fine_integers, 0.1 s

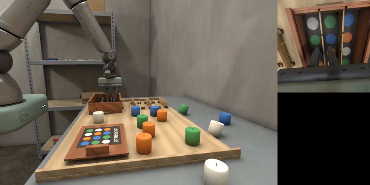R 453 132 845, 0 0 -100, -100 0 0, 20. Base. Camera 472 -622 1013, 16 97 -16, 99 -17 -1
45269,13245,84537,-22206,22219,-5,2034,0,0,0

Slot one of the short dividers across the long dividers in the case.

45460,13186,86837,-22190,22220,18,2034,1,0,0
